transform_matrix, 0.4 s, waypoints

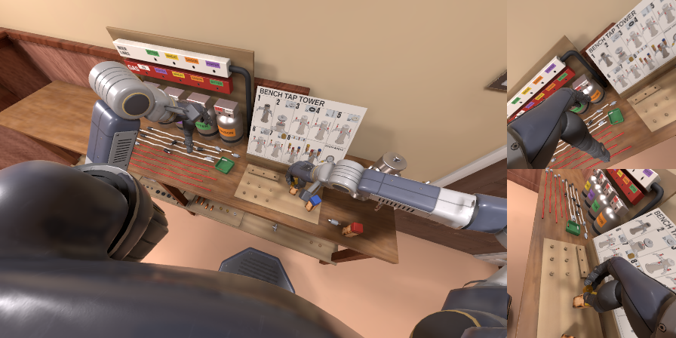R 430 -22 930, 1 1 -100, 58 82 1, 9, tips 15 35 124, 24 59 126, 7 59 125, -9 41 58, -21 40 53. L 382 296 1131, 0 0 -100, -100 0 0, 96, tips 15 12 123, 21 -106 124, 4 -106 125, -13 -107 122, -28 -104 102. Base. Camera 98 24 1506, 50 18 -85, 33 -94 0
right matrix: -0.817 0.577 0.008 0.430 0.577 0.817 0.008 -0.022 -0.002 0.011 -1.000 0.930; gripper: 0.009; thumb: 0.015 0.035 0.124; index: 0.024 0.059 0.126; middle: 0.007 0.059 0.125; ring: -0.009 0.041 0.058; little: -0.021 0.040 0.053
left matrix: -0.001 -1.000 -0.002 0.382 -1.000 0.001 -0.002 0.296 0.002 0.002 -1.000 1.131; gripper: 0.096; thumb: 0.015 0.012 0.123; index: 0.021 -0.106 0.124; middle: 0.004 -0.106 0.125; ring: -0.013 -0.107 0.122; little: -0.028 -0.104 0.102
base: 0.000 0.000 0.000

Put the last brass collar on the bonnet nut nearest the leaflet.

right matrix: -0.818 0.576 0.001 0.438 0.576 0.818 0.005 -0.112 0.002 0.004 -1.000 1.020; gripper: 0.000; thumb: 0.017 0.045 0.121; index: 0.022 0.052 0.124; middle: 0.006 0.054 0.123; ring: -0.010 0.042 0.056; little: -0.021 0.041 0.052
left matrix: 0.000 -1.000 -0.002 0.382 -1.000 0.000 0.000 0.296 0.000 0.002 -1.000 1.131
